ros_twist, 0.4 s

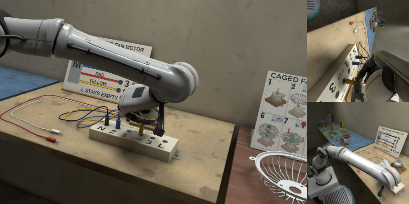R 557 -428 82, 70 4 -71, -5 100 0, 0, tips 24 54 155, 26 77 158, 9 62 105, -14 57 94, -31 55 84. Base. Camera -211 -757 444, 88 35 -33, 40 -91 13

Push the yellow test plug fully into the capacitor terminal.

twist: {linear: {x: -0.002, y: -0.004, z: -0.018}, angular: {x: 0.00, y: 0.00, z: 0.00}}
gripper: {position: 0.000}
thumb: {thumb_x: 0.004, thumb_y: 0.028, thumb_z: -0.017}
index: {index_x: 0.005, index_y: -0.029, index_z: -0.016}
middle: {middle_x: 0.000, middle_y: -0.002, middle_z: -0.012}
ring: {ring_x: 0.000, ring_y: -0.002, ring_z: -0.008}
little: {little_x: 0.000, little_y: 0.004, little_z: -0.008}
cmd_vel: {linear: {x: 0.000, y: 0.000}, angular: {z: 0.000}}
